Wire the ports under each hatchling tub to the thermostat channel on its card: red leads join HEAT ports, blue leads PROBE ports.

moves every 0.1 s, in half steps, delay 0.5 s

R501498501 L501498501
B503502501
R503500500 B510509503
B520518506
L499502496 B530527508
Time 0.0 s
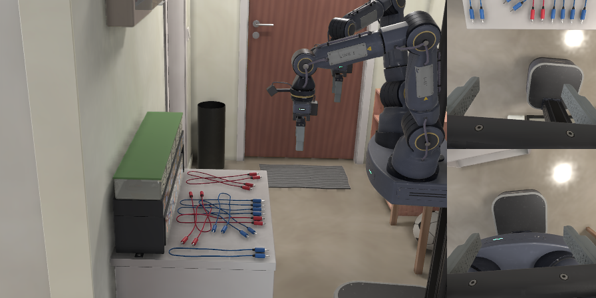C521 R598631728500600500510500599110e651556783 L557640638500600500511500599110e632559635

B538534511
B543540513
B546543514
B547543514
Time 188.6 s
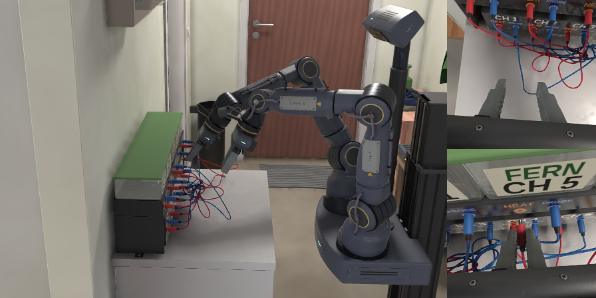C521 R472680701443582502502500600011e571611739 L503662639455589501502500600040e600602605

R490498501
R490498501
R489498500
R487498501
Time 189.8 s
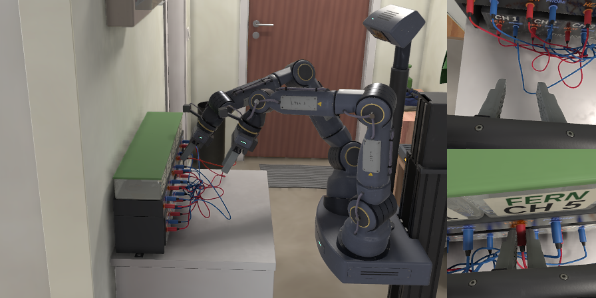C521 R467679701444583502503500600011e566614738 L503662639455589501502500600040e600602605

hold
R504498499500500500529
hold
hold
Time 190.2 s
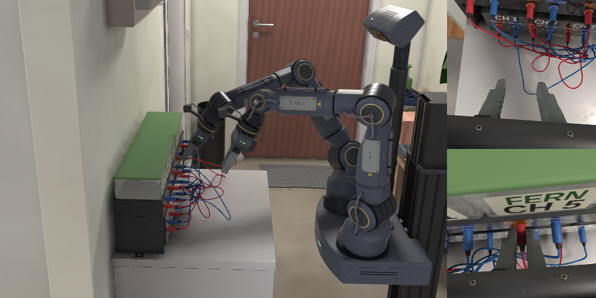C521 R467679701443582501502500600011e567613738 L502662639455589501502500600040e600602605

hold
hold
R504498501
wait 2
R506492500
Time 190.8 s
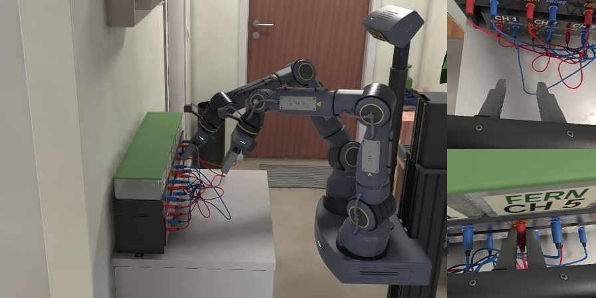C521 R467679701442582502503500600011e568613738 L503662639455589501502500600040e600602605

R513480499
R527464498
R544452501500500497500
R564444501499500496500
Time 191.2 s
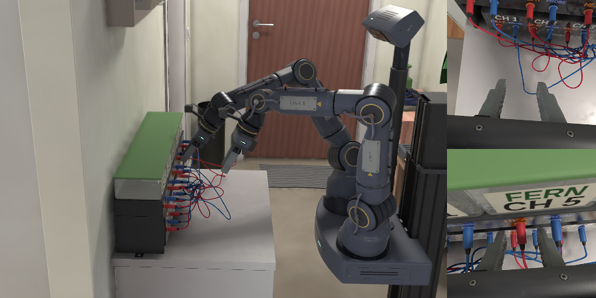C521 R468679701443582502503500600040e568613738 L503662639455589501502500600040e600602605

R579442500500500494500
R589444501500500494500
R596446502500500492500
R593460505500500489500
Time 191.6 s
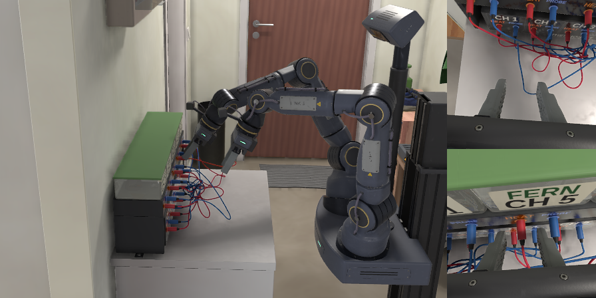C521 R470676701442582502503500600040e571611739 L503662639455589501502500600040e600602605

R582482508500500486500
R561504507499500487500
R538518504499500490500
R517520503500500494500
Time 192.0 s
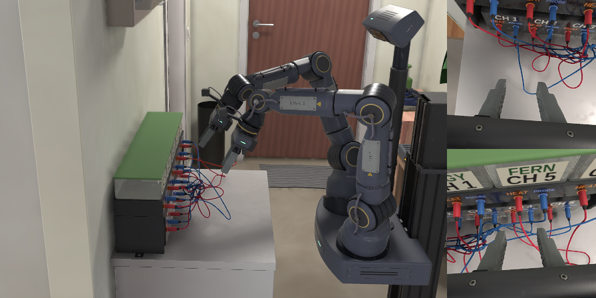C521 R486664702445584502503500600040e583606743 L503662639455589501502500600040e600602605

R507510501
hold
hold
hold
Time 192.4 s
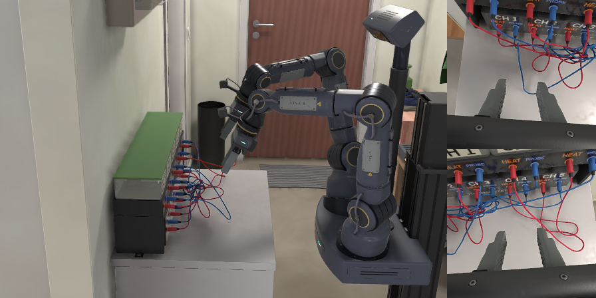C521 R502659703452588501503500600040e595604747 L503662639455589501502500600040e600602605

hold
hold
hold
hold
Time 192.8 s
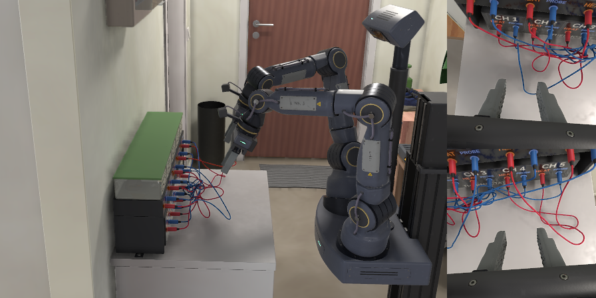C521 R504662703454589501503500600040e596604747 L503662639455589501502500600040e600602605

hold
hold
hold
hold
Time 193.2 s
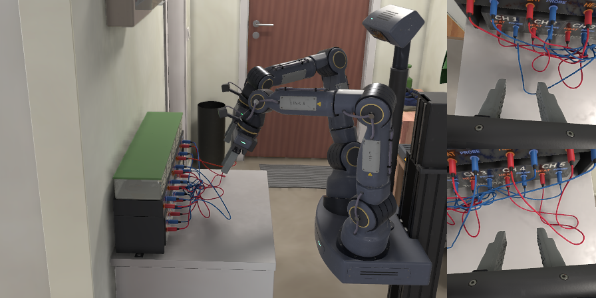C521 R504662703454589501503500600040e595604747 L503662639455589501502500600040e600602605

hold
hold
hold
hold
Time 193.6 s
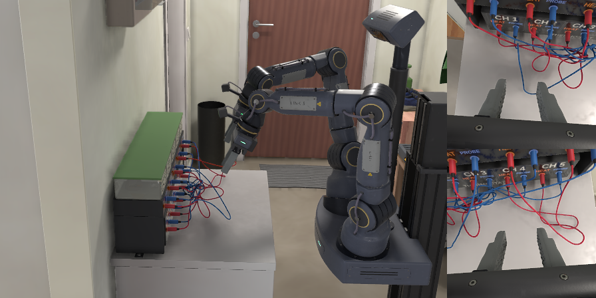C521 R504662703454589501503500600040e595604747 L503662639455589501502500600040e600602605

done
